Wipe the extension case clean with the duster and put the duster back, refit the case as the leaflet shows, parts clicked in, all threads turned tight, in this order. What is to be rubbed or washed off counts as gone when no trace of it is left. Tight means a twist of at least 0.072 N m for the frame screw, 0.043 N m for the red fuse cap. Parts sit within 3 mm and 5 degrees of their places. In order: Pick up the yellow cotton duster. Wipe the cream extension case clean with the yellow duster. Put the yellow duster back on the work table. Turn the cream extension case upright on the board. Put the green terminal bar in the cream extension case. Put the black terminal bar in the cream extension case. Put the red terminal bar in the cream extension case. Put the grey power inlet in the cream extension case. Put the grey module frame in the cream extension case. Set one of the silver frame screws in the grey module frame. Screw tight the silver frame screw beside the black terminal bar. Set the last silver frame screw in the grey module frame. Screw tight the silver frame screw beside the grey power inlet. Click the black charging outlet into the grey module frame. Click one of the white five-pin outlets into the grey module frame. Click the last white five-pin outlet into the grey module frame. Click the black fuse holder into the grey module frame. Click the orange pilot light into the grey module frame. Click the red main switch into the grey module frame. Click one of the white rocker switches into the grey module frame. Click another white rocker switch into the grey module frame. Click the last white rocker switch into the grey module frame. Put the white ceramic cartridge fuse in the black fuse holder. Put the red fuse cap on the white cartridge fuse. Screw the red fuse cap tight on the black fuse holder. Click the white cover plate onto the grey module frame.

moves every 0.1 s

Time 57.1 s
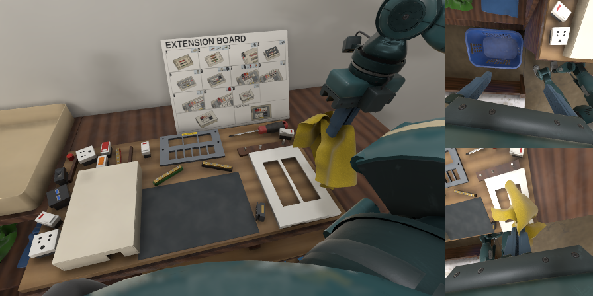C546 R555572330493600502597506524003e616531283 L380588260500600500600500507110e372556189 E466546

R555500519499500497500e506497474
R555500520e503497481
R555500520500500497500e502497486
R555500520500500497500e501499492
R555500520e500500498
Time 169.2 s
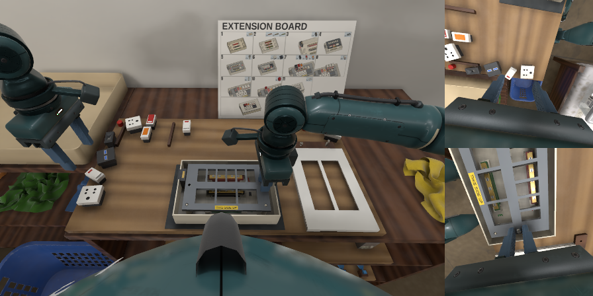C549 R521607315499600500484500599016e594553297 L421586319500600500490500400058e369533265 E500549

R500500500501442500500
R500500500500442500500e501491502
R500500500500441500500
R500500500500441500500
R500500500501441501500
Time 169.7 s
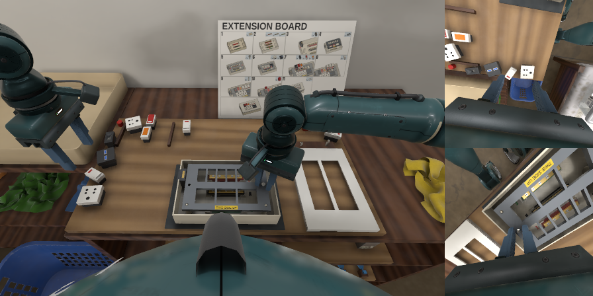C549 R521607315499600499406500535016e594549298 L421586319500600500490500400058e369533265 E500549

R500500500501442501500
R500500500501442500500
R499500500500442500500
R500500500500443500500e499491502
R500500500500451500500
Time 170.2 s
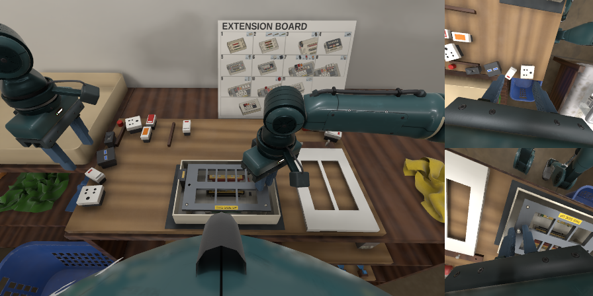C549 R521608315499600500422499438016e594547298 L421586319500600500490500400058e369533265 E500549

R500500500501462501500
R500500500500478501500
hold
hold
hold
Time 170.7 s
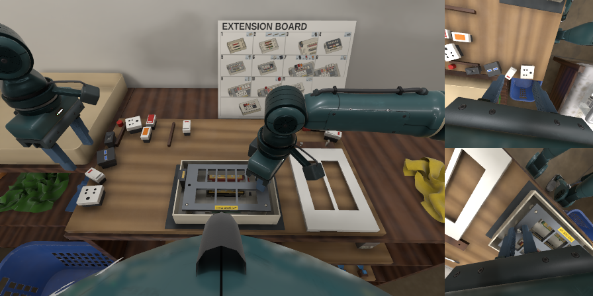C549 R521607315499600500441499419016e594545298 L421586319500600500490500400058e369533265 E500549

R500500500501514499484
R500500500501530499500
R500500500500544500500
R500500500500553501500
R500500500500557500500e501504499
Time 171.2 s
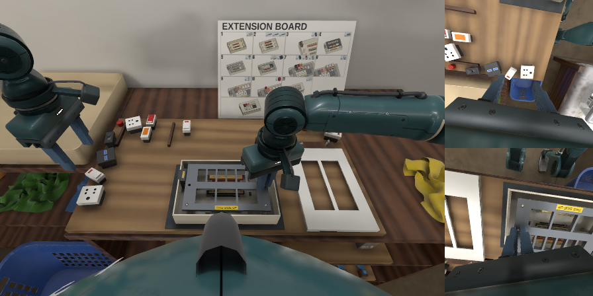C549 R521607315499600501403499474008e594548298 L421586319500600500490500400058e369533265 E500549

R500500500499558500500
R500500500499559500500
R500500500500559500500
R500500500500558500500e501504499
R500500500500558500500
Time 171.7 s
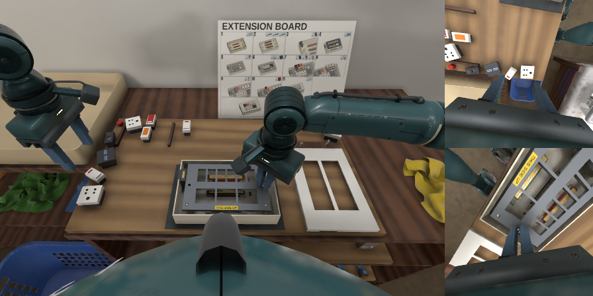C549 R521607315499600501429499570008e594550298 L421586319500600500490500400058e369533265 E500549

R500500500500559500500
R500500500500559501500
R500500500499558501500
R500500500499558501500e501505498
R500500501499558500500
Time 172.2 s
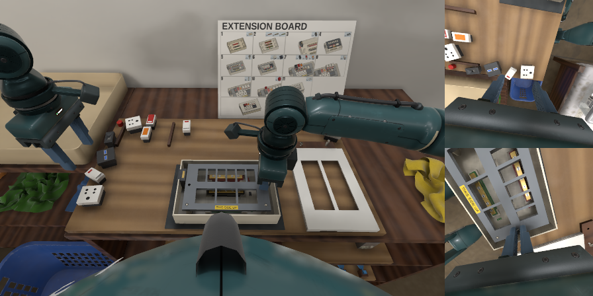C549 R521607315499600500525500597008e594554297 L421586319500600500490500400058e369533265 E500549

R500500500500559500500
R500500500500559500500
R500500500500558500500
R500500500499558500500e499506499
R500500500499559501500
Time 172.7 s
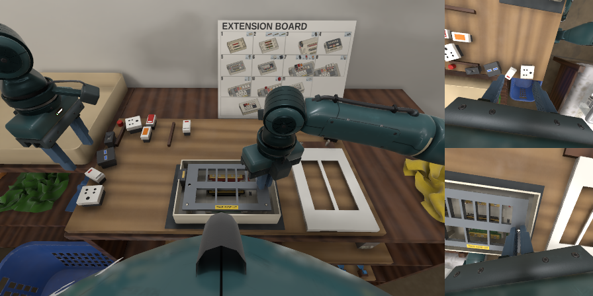C549 R521607315500600500597500526008e594558296 L421586319500600500490500400058e369533265 E500549

R500500500500559501500
R500500500500558500500
R499500500500558500500
R499500500500558500500e498508498
R500500500500558501500
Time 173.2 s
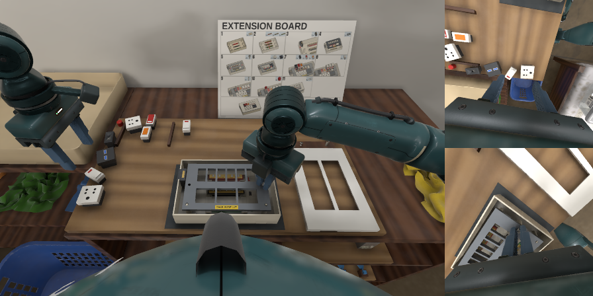C549 R521607315500600501571501430008e593562295 L421586319500600500490500400058e369533265 E500549

R500500500500557501500
R500500500500549500500
R500500500500536500500e498504499
R500500500500508500500
R500500500500481500510
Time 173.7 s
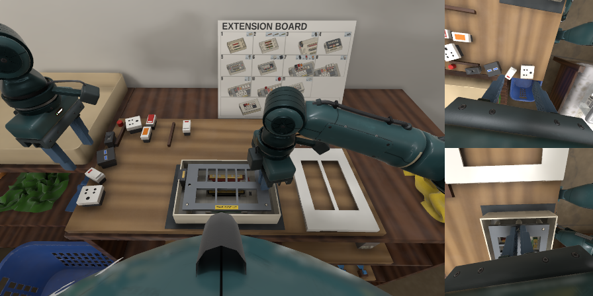C549 R521607315500600501525501403009e592566293 L421586319500600500490500400058e369533265 E500549

R500500500500459500508
R500500500500447500500
R500500500500442500500
R500500500500442500500
R500500500500442500500e502487504
